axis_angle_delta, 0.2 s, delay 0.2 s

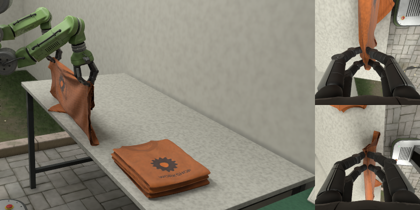R 424 -298 285, 27 -1 -96, -96 3 -27, 0, tips 19 -11 146, 18 5 147, -18 8 147, -18 -8 147. L 458 287 243, 20 0 -98, -98 5 -20, 1, tips 18 0 146, 18 -17 146, -18 -10 148, -18 6 148. Base. Camera -206 -1784 775, 53 78 -34, 84 -53 8

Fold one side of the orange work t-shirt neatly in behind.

right position: -0.2 0.0 0.1; rotation: -0.12 -0.99 -0.10 0.2; gripper: 0.0; thumb: 0.0 2.5 -1.4; index: 0.0 -3.7 -2.6; middle: 0.0 -3.7 -2.5; ring: 0.0 3.8 -2.6
left position: -0.2 0.0 0.1; rotation: -0.14 -0.78 0.61 0.1; gripper: 0.0; thumb: 0.0 -2.5 -1.6; index: 0.0 3.7 -2.1; middle: 0.0 3.9 -2.7; ring: 0.0 -3.8 -2.7
base: 0.0 0.0 0.0
